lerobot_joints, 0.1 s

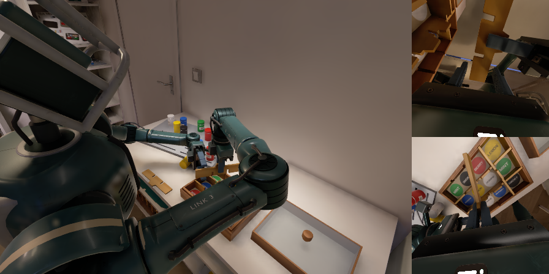R joints 99 3 -97 79 -80 86 -91, 457 54 1008, 0 0 -100, -26 -97 0, 6. L joints 38 46 -52 92 148 -70 -2, 401 79 999, -26 -96 0, 1 0 100, 56. Torso joints 417. Base. Camera 127 -414 1500, 42 74 -53, 88 -48 2
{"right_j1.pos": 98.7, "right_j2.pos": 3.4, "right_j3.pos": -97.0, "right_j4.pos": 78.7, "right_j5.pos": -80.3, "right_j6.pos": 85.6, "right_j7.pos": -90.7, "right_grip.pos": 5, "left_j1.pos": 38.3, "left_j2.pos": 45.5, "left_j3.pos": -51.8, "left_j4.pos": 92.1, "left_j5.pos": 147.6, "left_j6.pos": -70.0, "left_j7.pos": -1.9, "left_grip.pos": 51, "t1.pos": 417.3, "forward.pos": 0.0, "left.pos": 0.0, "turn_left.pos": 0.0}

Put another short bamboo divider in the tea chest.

{"right_j1.pos": 98.7, "right_j2.pos": 3.4, "right_j3.pos": -97.0, "right_j4.pos": 78.7, "right_j5.pos": -80.3, "right_j6.pos": 85.6, "right_j7.pos": -90.7, "right_grip.pos": 0, "left_j1.pos": 38.1, "left_j2.pos": 45.9, "left_j3.pos": -51.4, "left_j4.pos": 91.7, "left_j5.pos": 147.8, "left_j6.pos": -70.8, "left_j7.pos": -2.1, "left_grip.pos": 51, "t1.pos": 417.4, "forward.pos": -0.2, "left.pos": 0.1, "turn_left.pos": 0.0}
